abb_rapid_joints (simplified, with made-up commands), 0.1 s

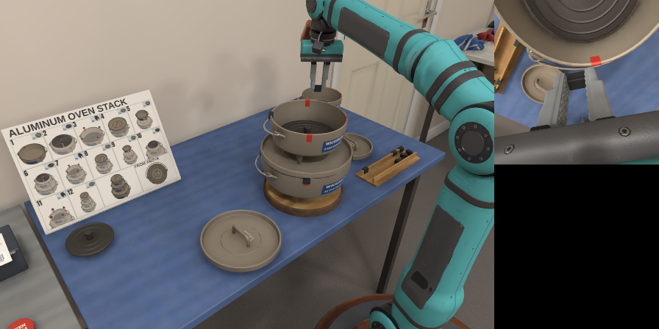R joints 40 -8 92 0 96 27, 443 -325 316, 0 0 -100, 93 38 0, 19. Camera 154 708 762, 37 -74 -57, -90 -44 -1
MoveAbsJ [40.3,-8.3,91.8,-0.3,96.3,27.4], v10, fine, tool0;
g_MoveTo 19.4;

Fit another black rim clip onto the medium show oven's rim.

MoveAbsJ [38.3,-7.2,92.0,-0.1,95.0,32.0], v200, fine, tool0;
g_MoveTo 0.0;
